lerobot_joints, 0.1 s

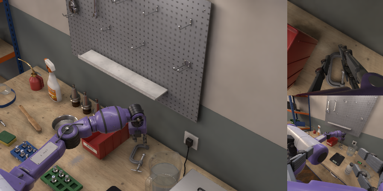R joints 68 87 43 127 -40 69 11, 308 -122 471, 24 94 -25, 97 -25 -2, 128. L joints 107 82 -71 41 -96 85 72, 675 656 69, 9 24 -97, 100 -5 8, 34. Torso joints 353. Camera 597 -858 1585, 5 78 -63, 100 -6 1
{"right_j1.pos": 67.7, "right_j2.pos": 87.3, "right_j3.pos": 42.6, "right_j4.pos": 126.7, "right_j5.pos": -40.1, "right_j6.pos": 69.0, "right_j7.pos": 10.7, "right_grip.pos": 100, "left_j1.pos": 107.1, "left_j2.pos": 82.3, "left_j3.pos": -71.1, "left_j4.pos": 41.0, "left_j5.pos": -96.5, "left_j6.pos": 84.8, "left_j7.pos": 72.1, "left_grip.pos": 27, "t1.pos": 352.5}

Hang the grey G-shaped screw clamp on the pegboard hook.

{"right_j1.pos": 67.7, "right_j2.pos": 87.3, "right_j3.pos": 42.6, "right_j4.pos": 126.7, "right_j5.pos": -40.1, "right_j6.pos": 69.0, "right_j7.pos": 10.7, "right_grip.pos": 100, "left_j1.pos": 107.0, "left_j2.pos": 82.5, "left_j3.pos": -71.1, "left_j4.pos": 41.2, "left_j5.pos": -96.5, "left_j6.pos": 84.7, "left_j7.pos": 72.2, "left_grip.pos": 27, "t1.pos": 352.5}
